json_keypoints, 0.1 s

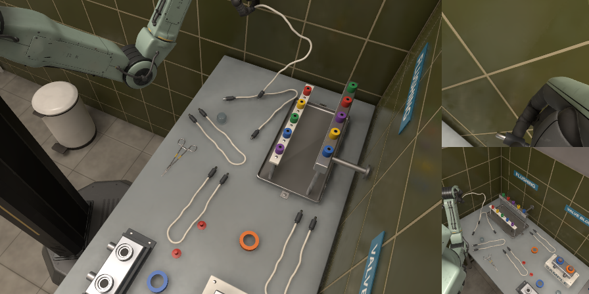R 679 298 1157, 41 -29 -87, 63 78 3, 0, tips 21 42 128, 24 68 131, 8 54 76, -14 52 67. Base. Camera 521 -584 1770, 4 55 -83, 100 -7 0
{"arm": {"points": [629.6, 332.7, 1261.3, 672.3, 289.9, 1157.1, 684.8, 305.5, 1157.7], "thumb": [20.9, 42.3, 128.3], "index": [24.4, 67.7, 131.0], "middle": [8.4, 54.1, 76.1], "ring": [-13.7, 51.6, 67.3]}, "base": [0.0, 0.0, 0.000]}

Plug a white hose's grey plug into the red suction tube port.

{"arm": {"points": [630.8, 329.2, 1261.3, 673.5, 286.3, 1157.2, 686.1, 302.0, 1157.8], "thumb": [26.8, 71.3, 109.4], "index": [31.3, 38.9, 109.9], "middle": [8.4, 53.7, 76.3], "ring": [-13.7, 51.6, 67.2]}}
